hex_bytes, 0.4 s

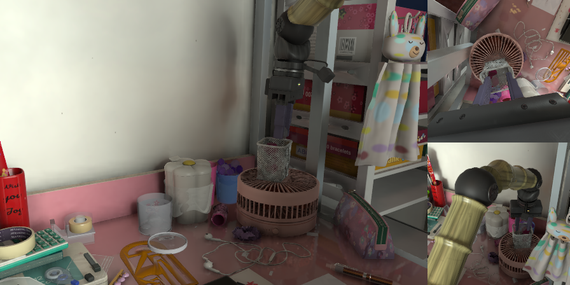R 153 185 845, -7 100 -3, -45 -6 -89, 33. Camera 394, 0 24 97, 100 -2 0

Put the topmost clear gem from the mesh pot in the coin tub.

7EC8207A48528376E8BD3
